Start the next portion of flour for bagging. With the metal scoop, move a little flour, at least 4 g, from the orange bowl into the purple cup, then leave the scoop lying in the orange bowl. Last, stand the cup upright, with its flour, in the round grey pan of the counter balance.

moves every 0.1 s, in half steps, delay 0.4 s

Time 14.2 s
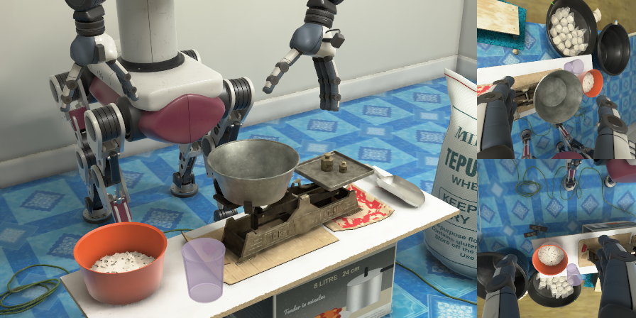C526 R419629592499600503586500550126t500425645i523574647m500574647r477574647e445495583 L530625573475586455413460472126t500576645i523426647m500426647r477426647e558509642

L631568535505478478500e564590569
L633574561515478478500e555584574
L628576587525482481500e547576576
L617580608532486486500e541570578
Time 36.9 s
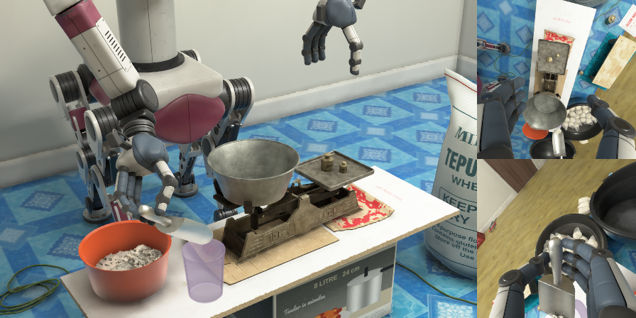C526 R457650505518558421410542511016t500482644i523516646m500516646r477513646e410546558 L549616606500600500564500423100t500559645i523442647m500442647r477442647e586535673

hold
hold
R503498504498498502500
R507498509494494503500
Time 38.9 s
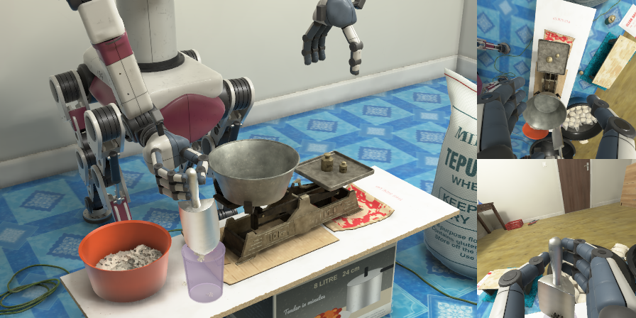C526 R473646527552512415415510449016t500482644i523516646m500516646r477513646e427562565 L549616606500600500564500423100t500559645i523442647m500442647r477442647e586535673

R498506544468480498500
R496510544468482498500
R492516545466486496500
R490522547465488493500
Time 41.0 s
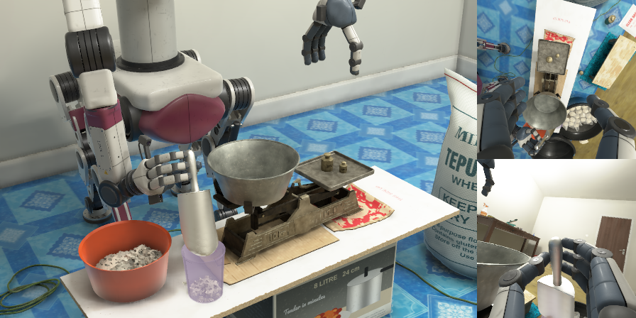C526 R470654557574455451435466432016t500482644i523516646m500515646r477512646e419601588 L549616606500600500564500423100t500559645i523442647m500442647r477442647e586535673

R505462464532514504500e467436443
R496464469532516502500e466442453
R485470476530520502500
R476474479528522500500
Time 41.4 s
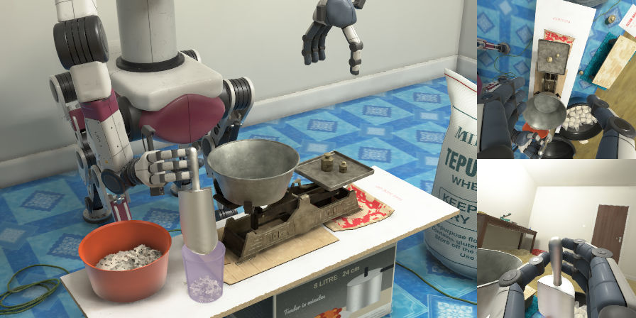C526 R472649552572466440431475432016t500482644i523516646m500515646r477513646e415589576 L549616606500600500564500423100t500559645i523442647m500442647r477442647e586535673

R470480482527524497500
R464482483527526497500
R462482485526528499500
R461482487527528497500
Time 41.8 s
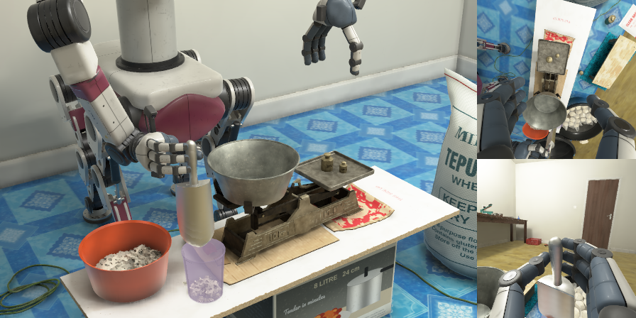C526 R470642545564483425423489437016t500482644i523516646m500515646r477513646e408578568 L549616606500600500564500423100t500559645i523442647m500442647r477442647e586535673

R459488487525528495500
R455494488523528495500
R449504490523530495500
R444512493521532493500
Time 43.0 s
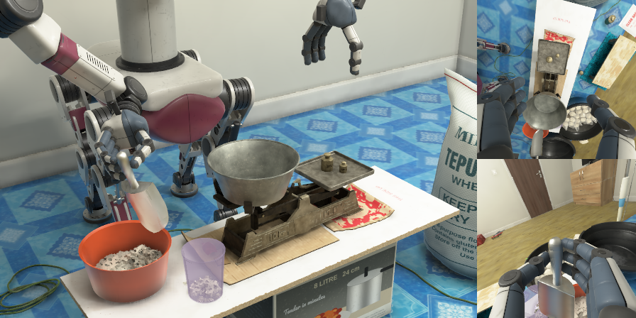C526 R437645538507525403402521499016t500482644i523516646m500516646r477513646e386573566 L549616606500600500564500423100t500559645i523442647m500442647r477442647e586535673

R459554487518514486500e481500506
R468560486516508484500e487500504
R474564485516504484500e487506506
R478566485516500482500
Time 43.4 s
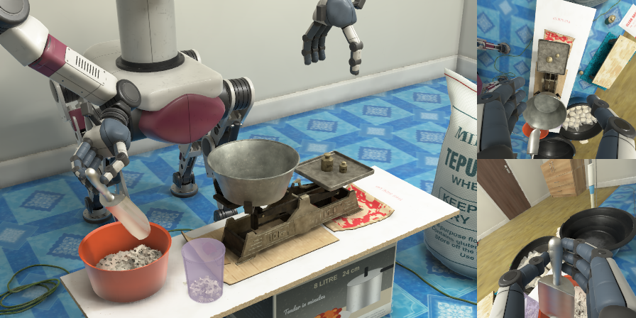C526 R424653537490538408407529522016t500482644i523516646m500516646r477513646e379574569 L549616606500600500564500423100t500559645i523442647m500442647r477442647e586535673

R484560486514500484500
R485554488512500485500
R489544491512500487500
R491538493511500489500
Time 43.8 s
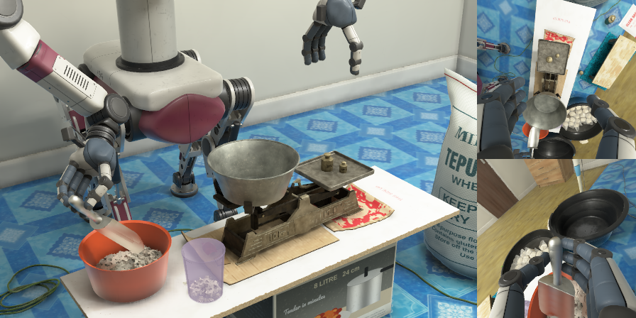C526 R417666534490549414412536531016t500482644i523516646m500516646r477513646e376575570 L549616606500600500564500423100t500559645i523442647m500442647r477442647e586535673

R493532495509500491500
R495528495507498491500
R495524495505498493500
R494520497505500495500i500487495r500488496
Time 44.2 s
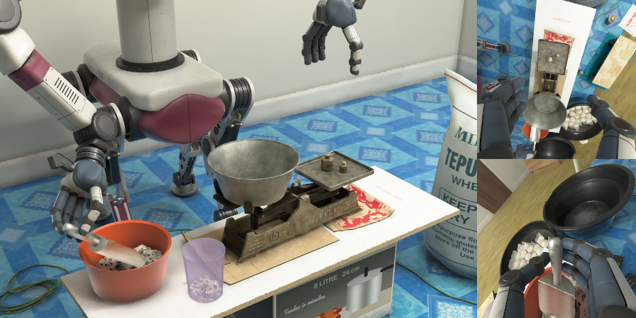C526 R414678532495557418416542534016t500482644i523516646m500516646r477513646e375577571 L549616606500600500564500423100t500559645i523442647m500442647r477442647e586535673

R498514500
R498506498502500498500
R500502500502500498500
hold
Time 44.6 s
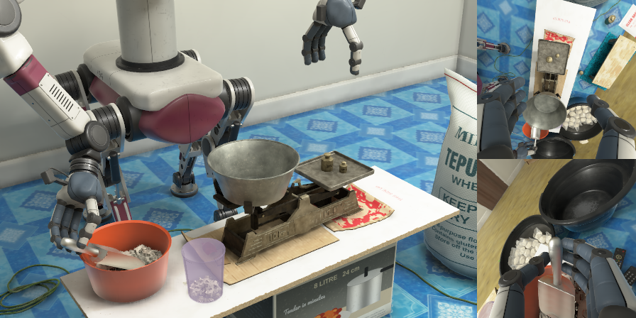C526 R413684531499561421418545536016t500482644i523516646m500516646r477513646e375579572 L549616606500600500564500423100t500559645i523442647m500442647r477442647e586535673

R500500500
hold
hold
hold
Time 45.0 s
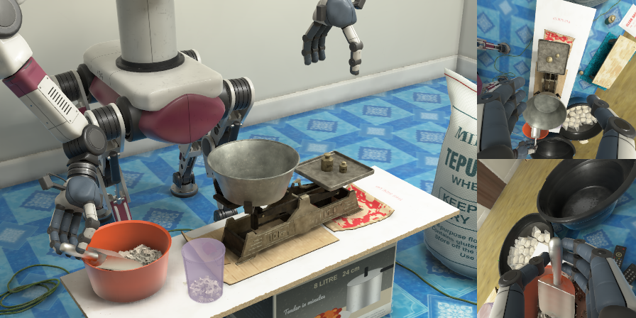C526 R412685530500562422419546537016t500482644i523516646m500516646r477513646e375579573 L549616606500600500564500423100t500559645i523442647m500442647r477442647e586535673

hold
Rt500512496i500493498m500493498r500494498
R500498502t500501500i500499500m500499500r500499500
Rt500499500i500502500m500501500r500501500
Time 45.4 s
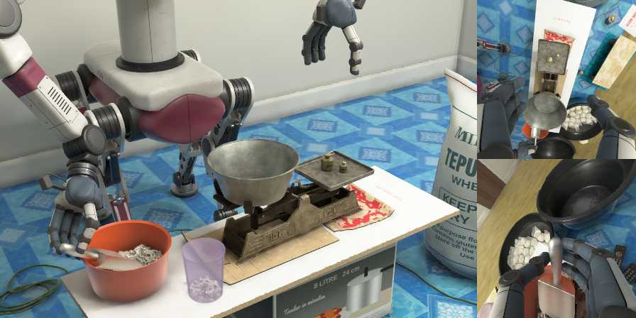C526 R412685530500562422419546537016t500482644i523516646m500516646r477513646e375579573 L549616606500600500564500423100t500559645i523442647m500442647r477442647e586535673

R500498502t500498500i500503500m500503500r500503500
R501496504t500497500i500504500m500504500r500504500
R501494506t500492500i500508500m500509500r500512500
R500492512t500483500i500516500m500516500r500519500
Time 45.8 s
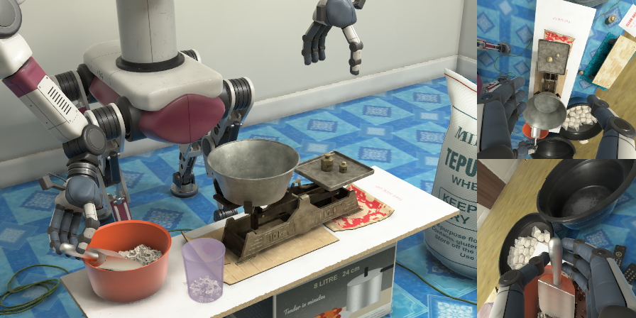C526 R412685531500562422419546537018t500481645i523516646m500516646r477513647e375579573 L549616606500600500564500423100t500559645i523442647m500442647r477442647e586535673

R500486518t500477500i500522500m500522500r500524500
R502474531500498502500t500472500i500526501m500526501r500528500
R505466539502494502500t500471500i500528500m500528500r500529500
R514468532505486507500t500471500i500525500m500525500r500528500
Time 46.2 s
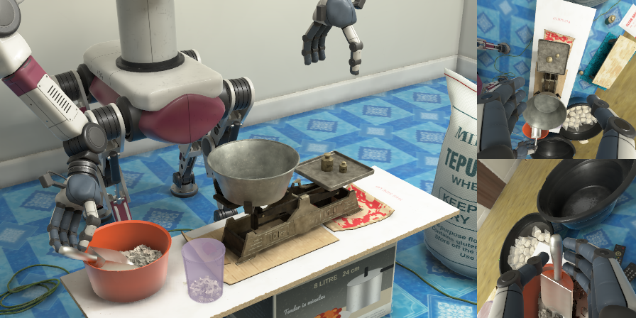C526 R413684532500562422419546537028t500476645i523522646m500522646r477520647e374578572 L549616606500600500564500423100t500559645i523442647m500442647r477442647e586535673

R524474517507480509500t500480499i500518499m500518499r500519499
R533480506510472513500i500511499m500512499
R536482499512468514500t500494499
R537484495512468516500i500503500
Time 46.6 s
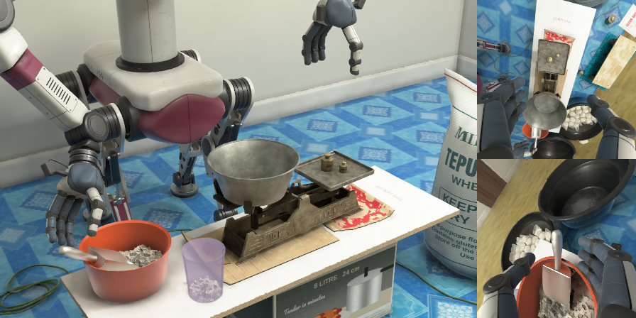C526 R413678538501563423417544535086t500448646i523552648m500551647r477552648e371574572 L549616606500600500564500423100t500559645i523442647m500442647r477442647e586535673

R539486495512468516500t500498500m500501500
R541484495512466514500
R539484497512466514500
R539484497512466516500
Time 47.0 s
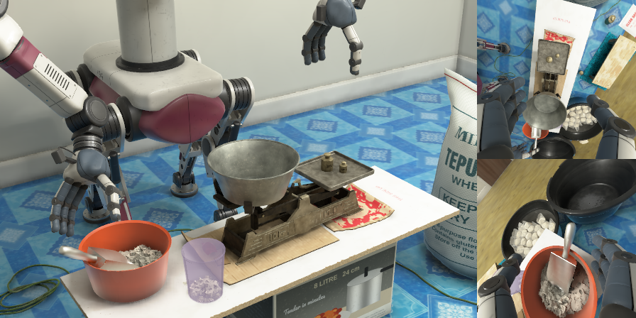C526 R421674540510570429408534520116t500433645i523566647m500566647r477566647e371568569 L549616606500600500564500423100t500559645i523442647m500442647r477442647e586535673

R539484495512466516500
R541484495512466516500
R541484495512468516500
R545488494512468516500
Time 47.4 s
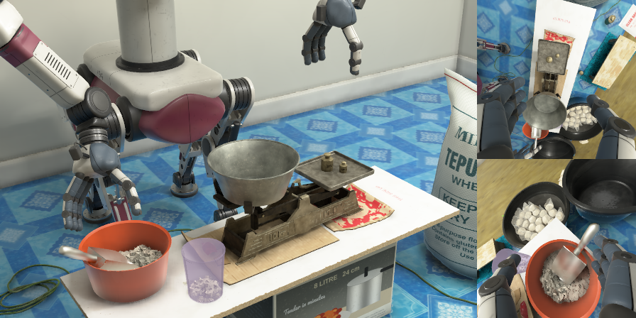C526 R429671539518577439403522499118t500431645i523567647m500567647r477566647e374560565 L549616606500600500564500423100t500559645i523442647m500442647r477442647e586535673

R549496494514466516500
R557504495514466516500
R566512492512468516500
R571518493512468516500
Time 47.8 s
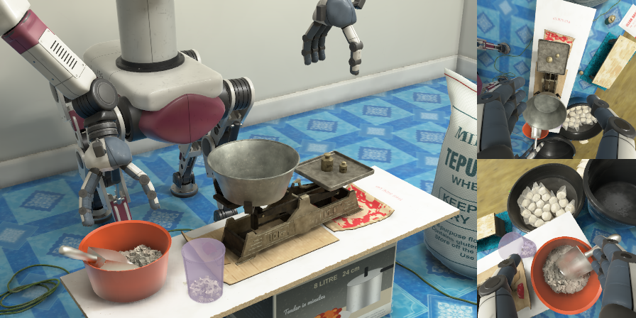C526 R438668538523584451404512476119t500431645i523567647m500567647r477566647e382552561 L549616606500600500564500423100t500559645i523442647m500442647r477442647e586535673

R573520493512468516500
R573518493512466516500
R573520495512466516500
R571520493512468516500
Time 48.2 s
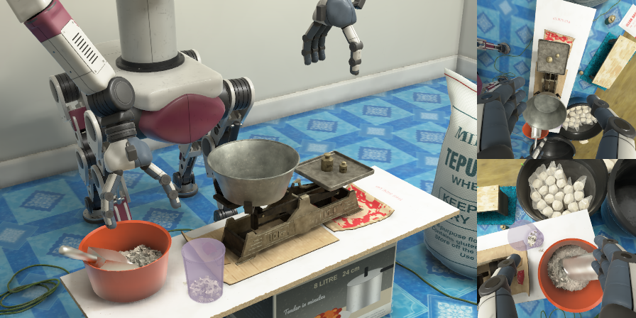C526 R451670537523591465412505454119t500431645i523567647m500567647r477566647e403546558 L549616606500600500564500423100t500559645i523442647m500442647r477442647e586535673

R567516492510472513500
R555508495507478509500
R536506501505486507500
R516504500503494504500
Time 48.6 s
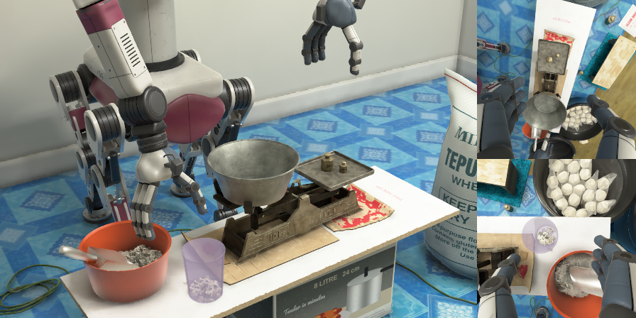C526 R466675536520596479425501433119t500431645i523567647m500567647r477566647e436544565 L549616606500600500564500423100t500559645i523442647m500442647r477442647e586535673

L500500500
hold
R500500500
hold
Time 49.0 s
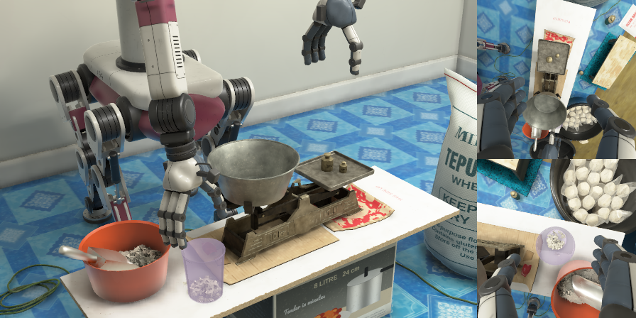C526 R476676535516598487435500424119t500431645i523567647m500567647r477566647e453548576 L549616606500600500564500423100t500559645i523442647m500442647r477442647e586535673

hold
hold
hold
hold
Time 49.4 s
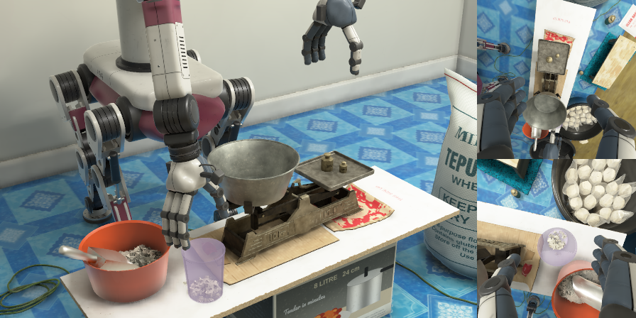C526 R476677535516598487436500424119t500431645i523567647m500567647r477566647e454548576 L549616606500600500564500423100t500559645i523442647m500442647r477442647e586535673

hold
hold
R500512500t500506500i500496500m500495500r500495500
R500528500
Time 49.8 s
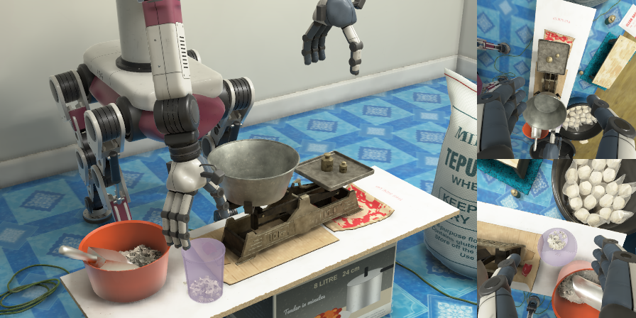C526 R476677535516598487436500424119t500431645i523567647m500567647r477566647e454548576 L549616606500600500564500423100t500559645i523442647m500442647r477442647e586535673

R500548502500498500500i500496500m500495500r500495500
R500558500i500496500m500495500r500495500
R500560500t500501500i500496500m500495500r500495500
R500554498t500502500i500496500m500495500r500495500
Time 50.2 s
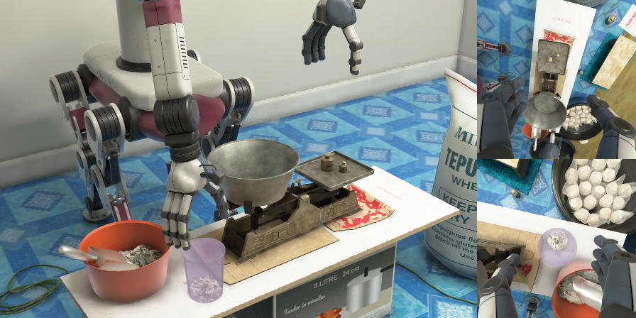C526 R476678535516598487436500424114t500434645i523565647m500565647r477564647e453552577 L549616606500600500564500423100t500559645i523442647m500442647r477442647e586535673

R500540500t500503500i500496500m500495500r500495500
R502524500t500503500i500496500m500495500r500495500
R502510500t500503500i500496500m500495500r500495500
R500504500t500503500i500496500m500495500r500495500
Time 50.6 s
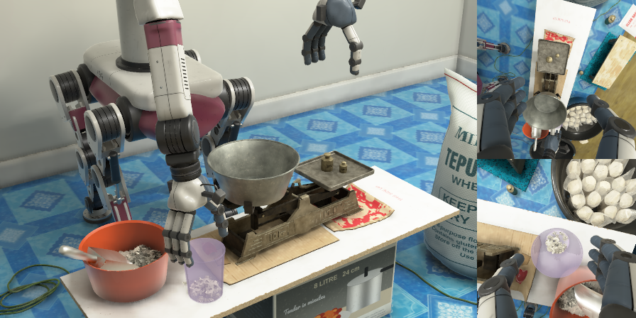C526 R476690535516598487436500423104t500437645i523560647m500559647r477558647e452566580 L549616606500600500564500423100t500559645i523442647m500442647r477442647e586535673

Rt500504500i500496500m500495500r500495500
Rt500504500i500496500m500495500r500495500
Rt500504500i500495500m500495500r500495500
Rt500504500i500495500m500495500r500495500
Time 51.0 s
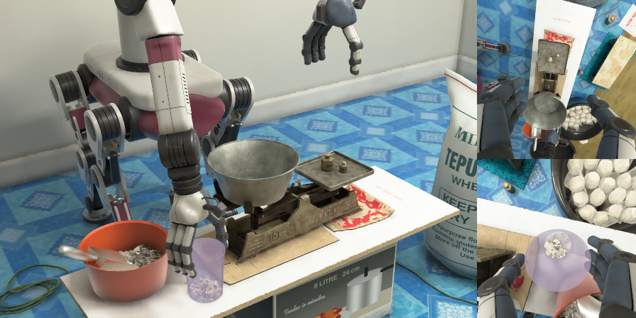C526 R476695535516598487436500423095t500440645i523556647m500553647r477553647e451570581 L549616606500600500564500423100t500559645i523442647m500442647r477442647e586535673

Rt500505500i500495500m500495500r500495500
Rt500505500i500495500m500495500r500495500
Rt500499500i500495500m500499500r500495500
Rt500499500i500495500r500495500
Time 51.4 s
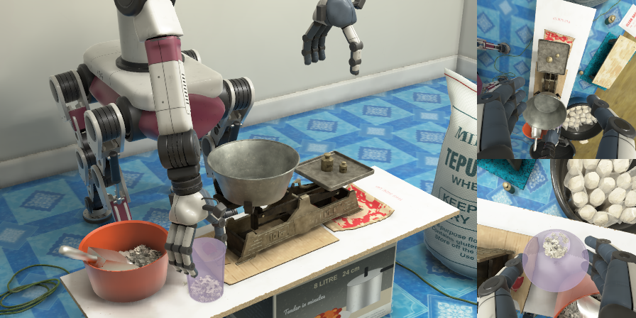C526 R476695535516598487436500423086t500444645i523551647m500548646r477547646e451570581 L549616606500600500564500423100t500559645i523442647m500442647r477442647e586535673

Ri500495500r500495500
Ri500495500r500495500
Ri500495500r500501500
Ri500495500r500501500
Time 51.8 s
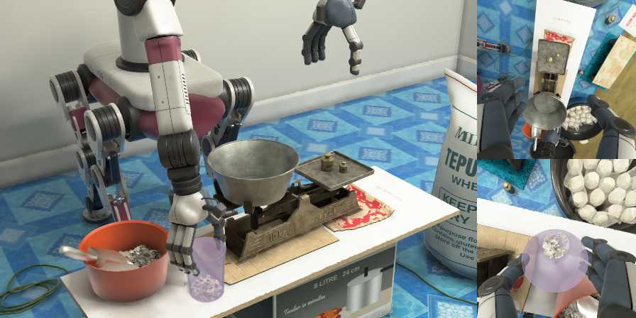C526 R476695535516598487436500423084t500446645i523546647m500547646r477542646e451570581 L549616606500600500564500423100t500559645i523442647m500442647r477442647e586535673

Rt500508500i500499500r500499500
Rt500512500i500498500m500497500r500496500
Rt500515500i500497500m500495500r500494500
Rt500512500i500494499m500494500
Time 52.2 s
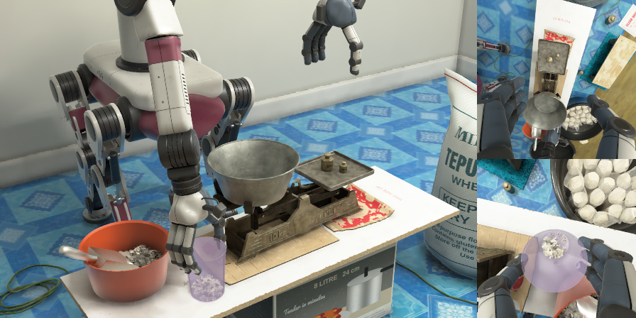C526 R476695535516598487436500423086t500444645i523542647m500547646r477540647e451570581 L549616606500600500564500423100t500559645i523442647m500442647r477442647e586535673

Rt500510500i500493499m500493500r500493499
hold
Re489498491
Re480496483
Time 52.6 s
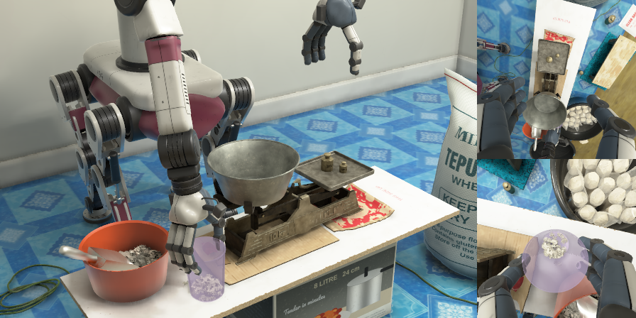C526 R476695535516598487436500423080t500449645i523542647m500547646r477541647e451570581 L549616606500600500564500423100t500559645i523442647m500442647r477442647e586535673

Re478496483
Re480498483
Re480498485
Re480498485
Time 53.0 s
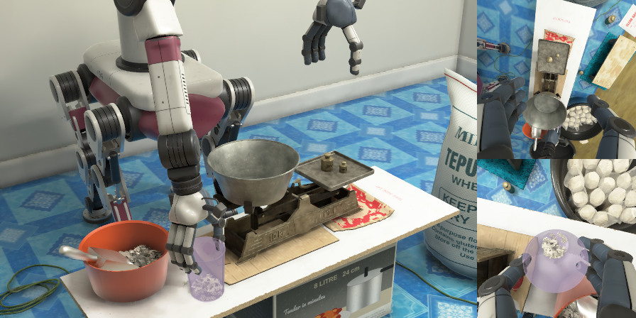C526 R476695535516598487436500423079t500449645i523542647m500546647r477540646e449569580 L549616606500600500564500423100t500559645i523442647m500442647r477442647e586535673

Re479500487
Re479502489
Re479502489
Re481502490
